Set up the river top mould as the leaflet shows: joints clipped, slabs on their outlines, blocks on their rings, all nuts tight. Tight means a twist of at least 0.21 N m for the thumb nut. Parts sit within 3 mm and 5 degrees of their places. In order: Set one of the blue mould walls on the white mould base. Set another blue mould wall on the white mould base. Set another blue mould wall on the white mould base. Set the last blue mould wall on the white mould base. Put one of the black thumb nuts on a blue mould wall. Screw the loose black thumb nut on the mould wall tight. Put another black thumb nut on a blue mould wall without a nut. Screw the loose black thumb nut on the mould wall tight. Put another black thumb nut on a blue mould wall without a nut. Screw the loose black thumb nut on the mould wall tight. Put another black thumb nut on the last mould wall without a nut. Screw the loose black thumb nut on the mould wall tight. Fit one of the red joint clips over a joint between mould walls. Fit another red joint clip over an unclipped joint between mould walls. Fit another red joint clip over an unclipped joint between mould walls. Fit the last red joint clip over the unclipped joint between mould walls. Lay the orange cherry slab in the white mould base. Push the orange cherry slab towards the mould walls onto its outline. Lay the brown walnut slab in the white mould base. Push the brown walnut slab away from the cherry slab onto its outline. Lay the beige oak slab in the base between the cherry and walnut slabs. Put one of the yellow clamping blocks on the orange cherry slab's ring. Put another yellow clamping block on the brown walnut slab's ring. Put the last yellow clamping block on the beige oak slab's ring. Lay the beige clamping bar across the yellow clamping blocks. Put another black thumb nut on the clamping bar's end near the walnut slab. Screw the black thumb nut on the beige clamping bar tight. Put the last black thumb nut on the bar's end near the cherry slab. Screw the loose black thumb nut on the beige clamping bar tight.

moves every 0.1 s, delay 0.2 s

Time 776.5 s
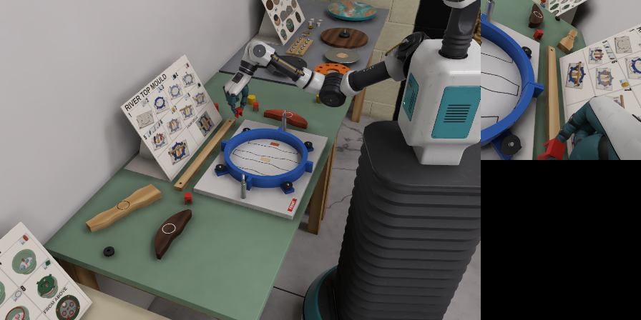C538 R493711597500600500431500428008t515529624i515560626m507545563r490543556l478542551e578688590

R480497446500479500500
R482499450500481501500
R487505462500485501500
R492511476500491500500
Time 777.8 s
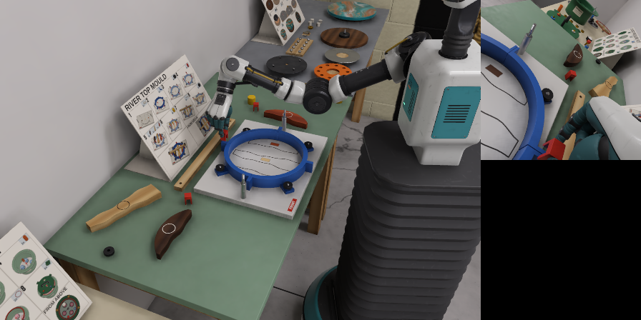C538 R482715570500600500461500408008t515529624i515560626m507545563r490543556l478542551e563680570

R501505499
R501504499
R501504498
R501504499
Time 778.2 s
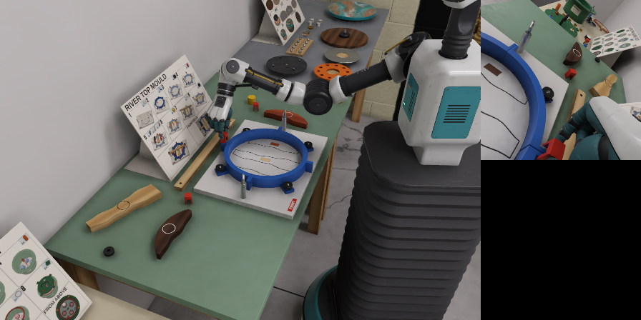C538 R482718570500600499459499409008t515529624i515560626m507545563r490543556l478542551e564681570

R501504499
R501504499
R501504499
R502505499
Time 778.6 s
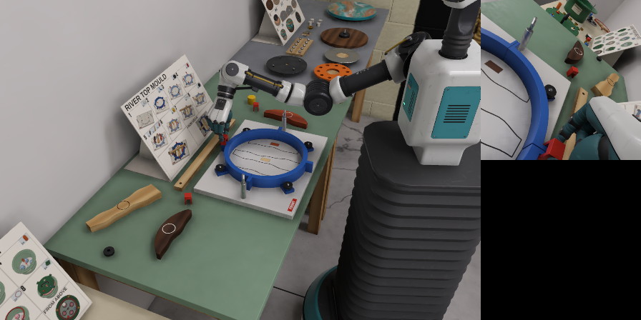C538 R482720570500600499459499409008t515529624i515560626m507545563r490543556l478542551e564681570

R502505499
R501505499
R501504499
R501504499
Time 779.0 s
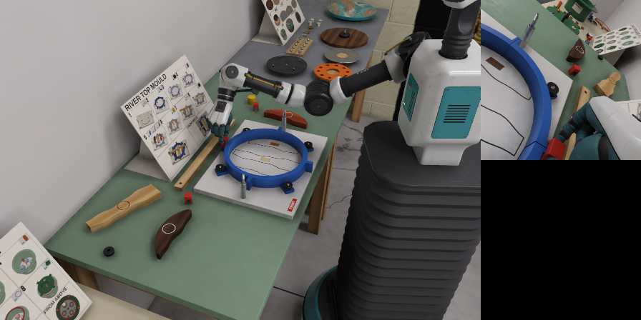C538 R482722570500600499460499409008t515529624i515560626m507545563r490543556l478542551e564682570

hold
hold
Rt502515496i502485495
R501502499t501505499i501495499
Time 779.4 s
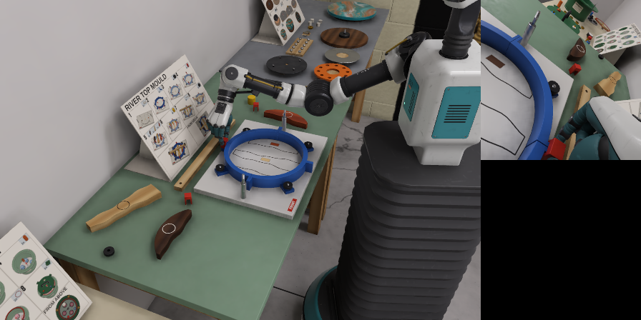C538 R482723570500600499459499409008t515529624i515560626m507545563r490543556l478542551e564682570

R502501499t500499500i500501500
R502500499t500497500i500503500
R502494499t500495500i500505500
R501487499501500501500t500493500i500510499m500499505r500498504l500500503
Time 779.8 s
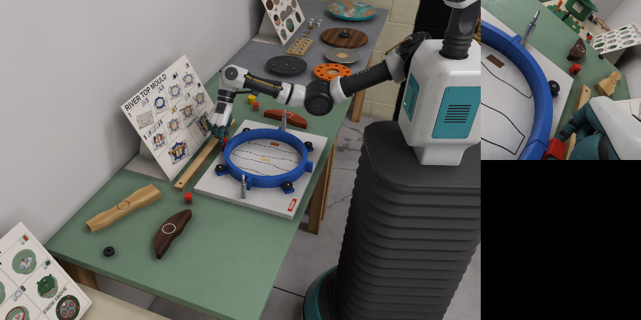C538 R482724570500600499459499409011t515528624i515562626m507545563r490543556l478542551e564682570

R501481498t500496500i500507499m500499504r500499503l500499503
R501481498501500500500t499500500m499499509r500498507l501498506
R501486499t500502500i499500500m499499507r500499504l500499503
R501493499m500500506r500500504l500500503
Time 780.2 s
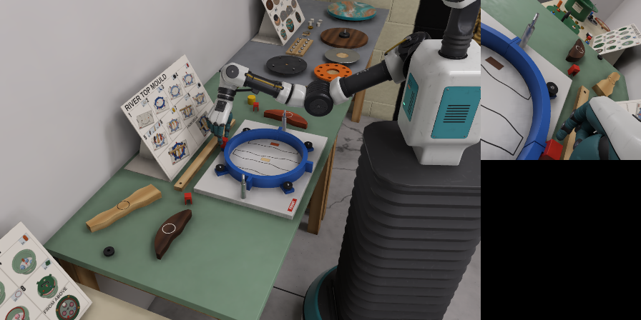C538 R482719570499600499459499409020t515522624i515570625m507544567r490542559l478541554e564682570

Ri500499500m500500502r500500502l500500502
Rm500501502r500500502
Rr500500502
R502492501501501500500t500498500i500501500r500500502l501500501
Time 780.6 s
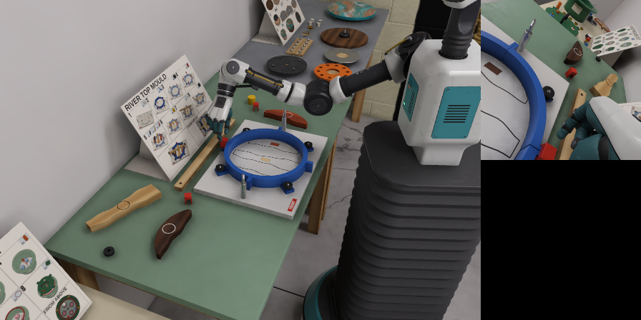C538 R482717570500600500459500409018t515524624i515570625m506543574r490541564l478540558e564681570

R503482504501502500500r500499501
R507477515500507500500r500499501
R514481531500514500500l500499501
R520489544500520500500
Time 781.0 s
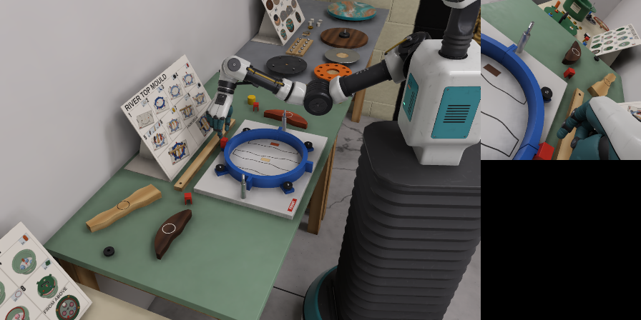C538 R484711574500600500454500411020t515522624i515571625m506544574r490540566l479540559e564682572

R522495550500522500500
R522497551500523500500
R521498550500523500500
R521498549500523500500
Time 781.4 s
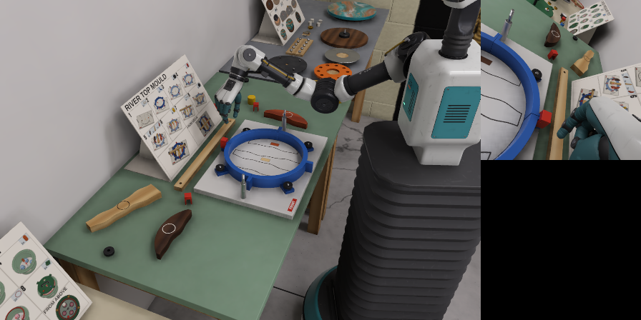C538 R492710593500600500429500429020t515522624i515571625m506544574r490540566l478539560e576688586

R521499550500523500500
R522499550500523500500
R522499552500523500500
R522498551500523500500
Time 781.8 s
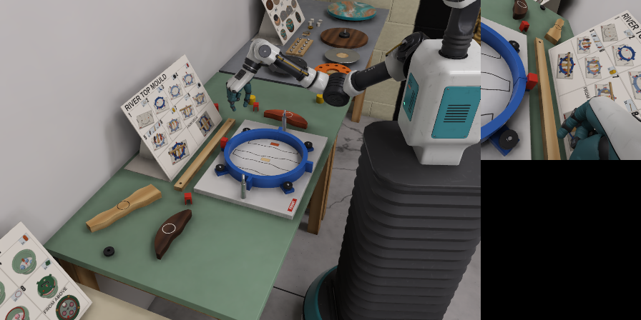C538 R500710613500600500411500455020t515522624i515571625m506544574r490540566l478539560e589689601

R522498550500523500500
R522499550500523500500
R521501550500523500500
R519509545501521500500
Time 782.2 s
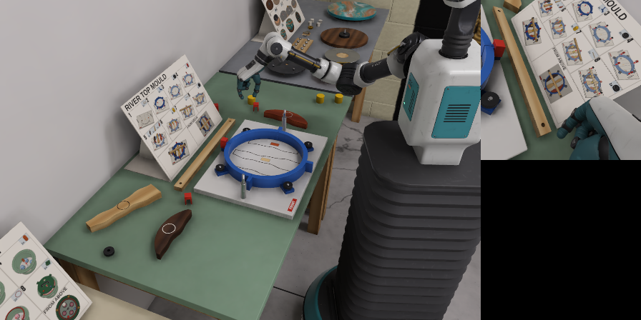C538 R507710631500600500402500481020t515522624i515571625m506544574r490540566l478539560e603684614

R516521536501517500500
R512529525501511500500
R507530513500506500500
R502521503
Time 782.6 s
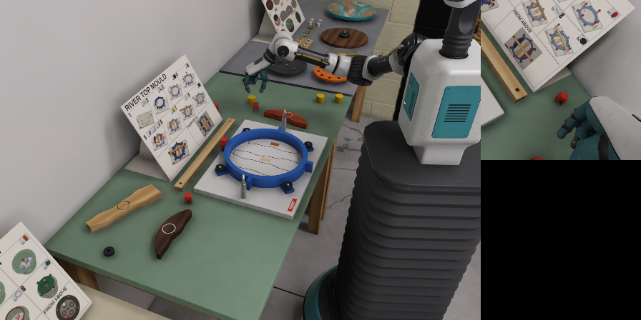C538 R514717647500600500400500504020t515522624i515571625m506544574r490540566l478539560e612682618

R501510499
hold
hold
hold
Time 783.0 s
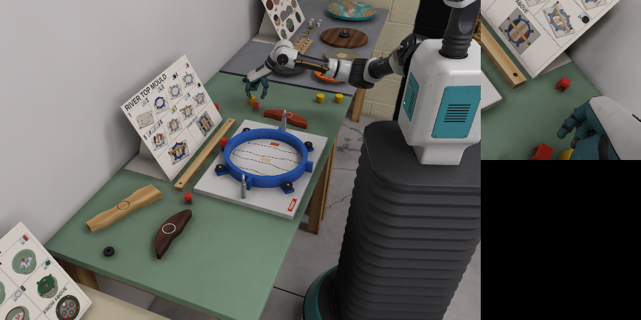C538 R514723648500600500400500506020t515522624i515571625m506544574r490540566l478539560e612684617

R500499499
R500501499
R500503498
R500504498
R501504498
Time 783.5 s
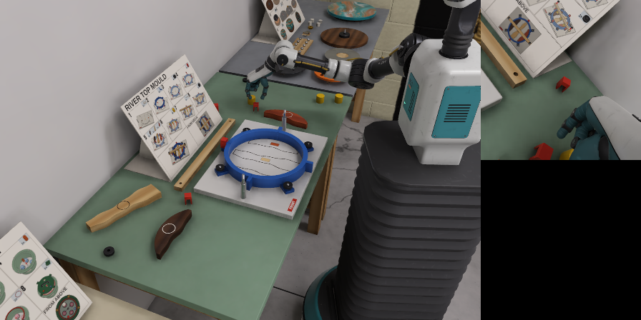C538 R514724648500600500400500506020t515522624i515571625m506544574r490540566l478539560e612684617

R501504499
R501504499
R501504499
R501504499
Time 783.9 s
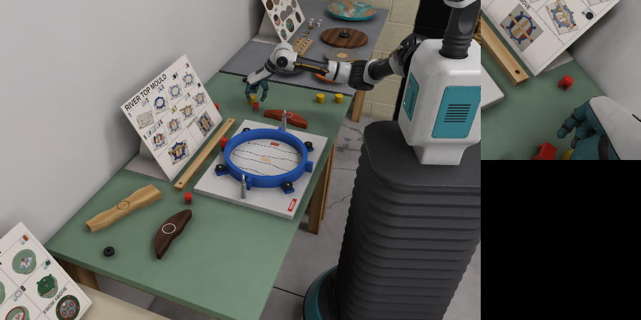C538 R514726648500600500400500506020t515522624i515571625m506544574r490540566l478539560e611685616

R501504499
R500504499
R500503499
R501503499
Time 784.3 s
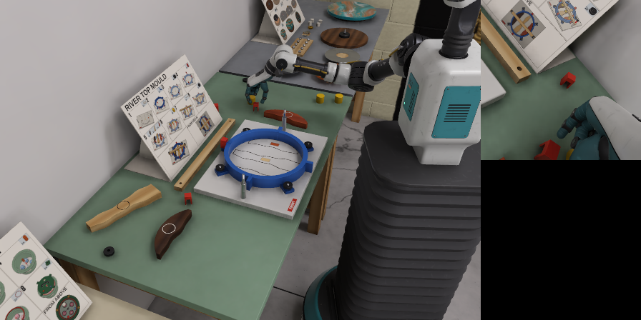C538 R514729648500600500400500506020t515522624i515571625m506544574r490540566l478539560e611686615

R501504499
R501503499
hold
hold
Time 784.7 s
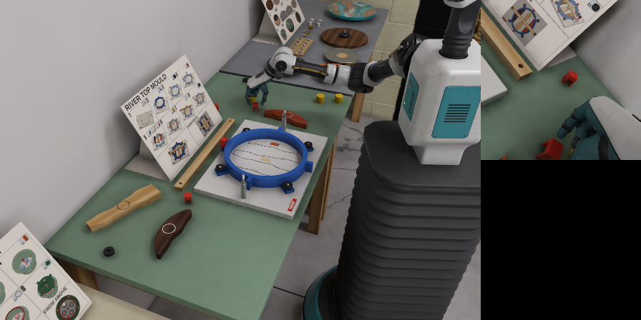C538 R514731648500600500400500506020t515522624i515571625m506544574r490540566l478539560e611687614

R501498498t500505500i500496500
hold
Ri500496500
Rt500504500i500496500
Rt500504500i500496500
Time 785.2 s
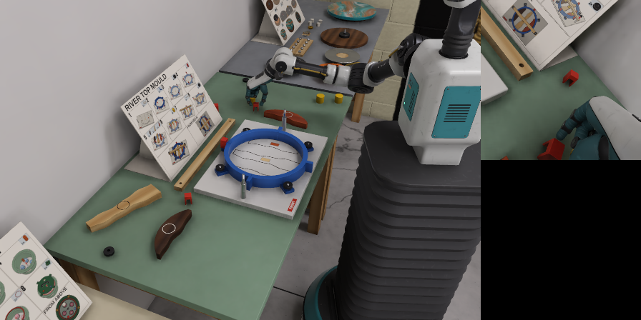C538 R514731648500600500400500506014t515527624i515568625m506544574r490540566l478539560e611687614

Rt500504500i500496500
Rt500504500i500496500
Rt500501500i500499500
Rt501507498i501492498m500500499r500500499l500500499
Rt501515495i502485495m500500497r500500497l501500497
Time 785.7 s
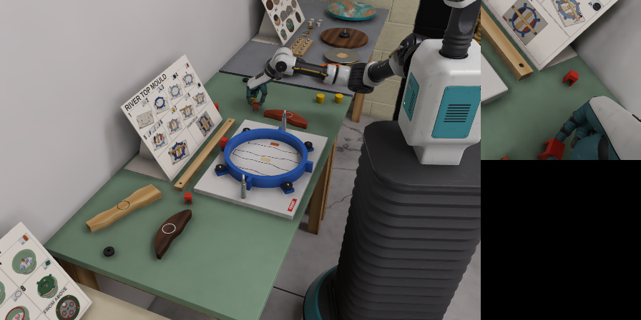C538 R514731648500600500400500506009t515530625i515564626m506544574r490540566l478539560e611687614

R501496499t502519493i503481493
R501487499m500500497r500500497l501501497
R501474499t502519494i503481493m500500497r500500497l501501497
R500460499m500500497
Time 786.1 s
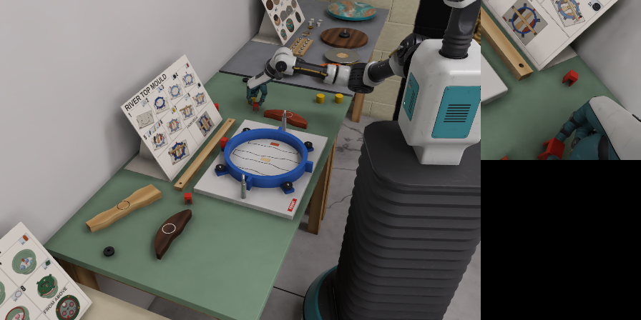C538 R514728648500600500400500506007t515532624i516563625m506544571r490540563l479539556e611687615

R500450499m500500497r500500497l500500498
R501444498500501500500
R503445496500504500500m500500497r500501497l500500498
R506454487500512500500
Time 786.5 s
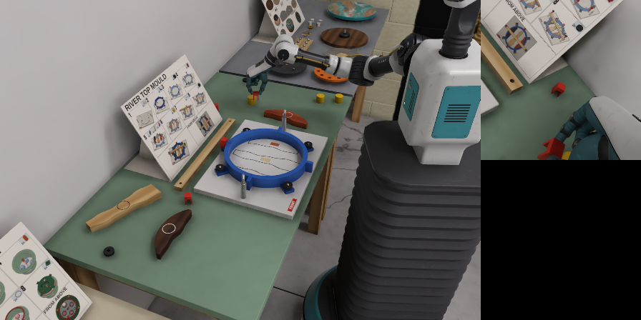C538 R514712648500600500400500506007t515532624i515563625m506544568r490540560l479540554e612680620

R510466478500519500500m500500497r500501498l500501498
R511481475500521500500
R509491479500518500500m500501497r499501498
R505497488
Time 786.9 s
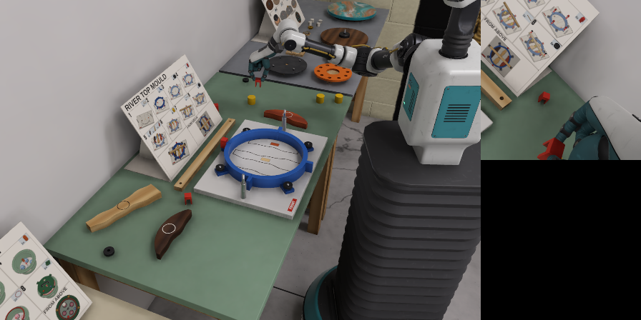C538 R517699641500600501404499527007t515532624i515563625m507544565r490541557l478541552e617675624

R502499495499504499500r500501499l500501499
hold
hold
hold
